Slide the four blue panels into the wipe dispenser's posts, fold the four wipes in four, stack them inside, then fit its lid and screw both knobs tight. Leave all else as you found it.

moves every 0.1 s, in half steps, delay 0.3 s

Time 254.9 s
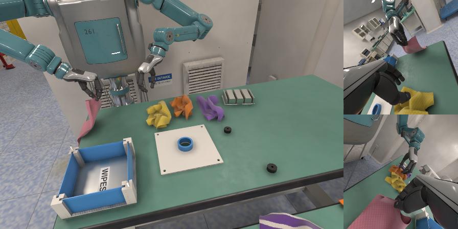C535 R415590419514599502598486515000t514538624i518550625m503547625e325508419 L465593437495600493563508577032t515477624i521430625m504430625e531551512

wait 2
R506500502
R512500503
R519500503501500498500
R521500504499500497500
R523500505499500497500
R524500504499500497500
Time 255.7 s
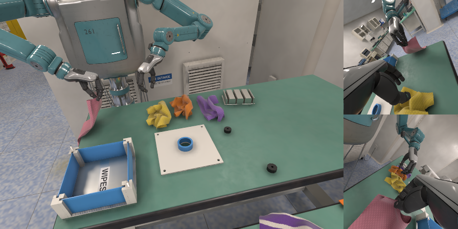C535 R416590419514599502598486515000t514538624i518550625m503547625e326508419 L465593437495600493563508577032t515477624i521430625m504430625e531551512

R521500504
R515500503501500498500
hold
R502500501
hold
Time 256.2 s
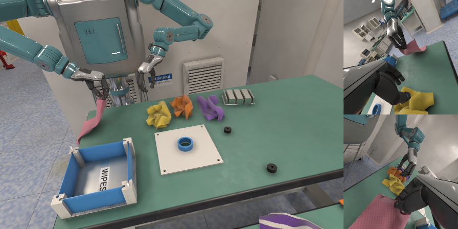C535 R422590420516599502598484515000t514538624i518550625m503546625e331507417 L465593437495600493563508577032t515477624i521430625m504430625e531551512

hold
hold
hold
hold
hold
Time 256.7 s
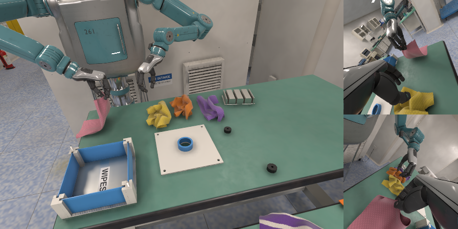C535 R423590421516599503597483515000t514538624i518550625m503546625e332508417 L465593437495600493563508577032t515477624i521430625m504430625e531551512

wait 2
R496498500
R489496498
R482490495499500502500
R476486494500500504500
R471484493500500504500
R470484495500500504500
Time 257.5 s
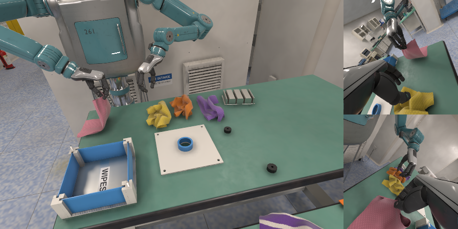C535 R421590420516599503597483515000t514538624i518550625m503546625e331508418 L465593437495600493563508577032t515477624i521430625m504430625e531551512

R470484495
R470484495500500504500
R470484495500500504500
R468484494500500504500
R468482494500500504500
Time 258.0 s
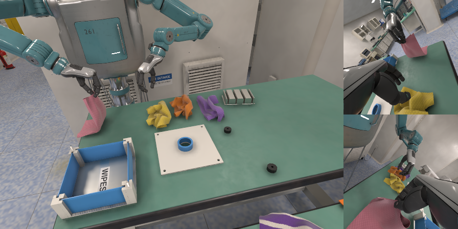C535 R414585419513599502598487515000t514539624i518550625m503547625e324505420 L465593437495600493563508577032t515477624i521430625m504430625e531551512

R468484494500500504500
R469484492500500504500
R471484493500500504500
R470484495500500504500
R472486496500500504500
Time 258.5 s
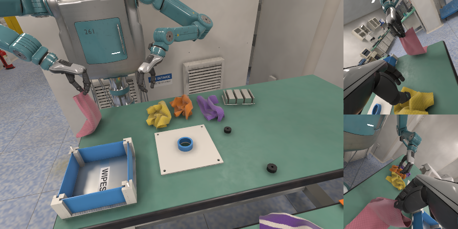C535 R405581417509600501598491515000t514539624i518550625m503547625e316502423 L465593437495600493563508577032t515477624i521430625m504430625e531551512

R479488496
R487494499501500503500
R494496498
hold
hold
